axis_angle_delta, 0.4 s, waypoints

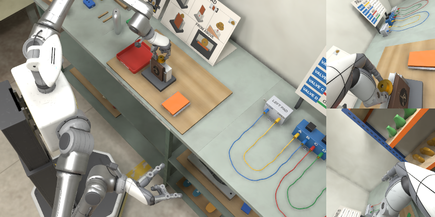R 261 -568 439, 100 -4 -9, -5 -99 -9, 71, tips 9 -10 133, 16 108 136, 7 47 81, -11 43 72. L 613 84 168, 0 0 -100, -83 56 0, 15, tips 15 -28 134, 16 -71 136, 7 -47 80, -11 -44 72. Base. Camera -17 -951 1677, 28 44 -85, 86 -51 2

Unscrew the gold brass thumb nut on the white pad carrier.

right position: 0.0 0.1 0.0; rotation: -0.92 -0.39 -0.02 0.1; gripper: 7.1; thumb: 0.0 0.0 0.0; index: 0.0 0.5 -0.2; middle: 0.0 0.0 0.0; ring: 0.0 0.0 -0.1
left position: 0.0 0.0 -0.1; rotation: 0.01 0.00 1.00 28.7; gripper: 0.0; thumb: 0.1 -1.9 -0.5; index: 0.3 2.0 -0.7; middle: 0.0 0.0 -0.4; ring: 0.0 0.0 -0.3
base: -0.1 0.0 0.0
